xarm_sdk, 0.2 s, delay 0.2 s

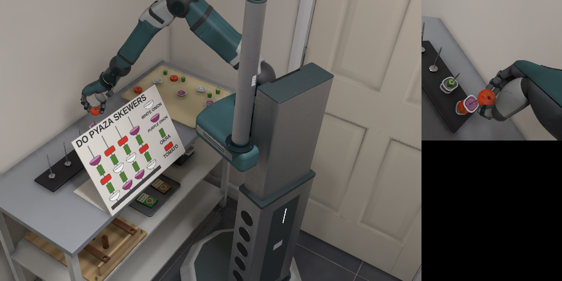R 531 361 185, 0 -1 -100, 81 59 -1, 32, tips 15 22 124, 21 69 125, 4 69 125. Base. Camera -851 987 1345, 56 -50 -66, -63 -78 5
arm.set_servo_cartesian([531.4, 360.9, 185.4, -179.6, 0.1, 126.2])
arm.set_gripper_position(285)
arm.move_thumb(15.4, 21.6, 124.2)
arm.move_index(21.3, 68.8, 125.2)
arm.move_middle(3.9, 68.7, 125.1)
base.move(0.0, 0.0, 0.0)

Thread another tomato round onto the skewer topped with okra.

arm.set_servo_cartesian([515.2, 436.8, 166.0, -179.8, 0.1, 132.5])
arm.set_gripper_position(152)
arm.move_thumb(16.3, 31.4, 122.3)
arm.move_index(20.9, 62.4, 123.7)
arm.move_middle(4.0, 65.9, 124.2)
base.move(0.1, 0.0, 0.0)
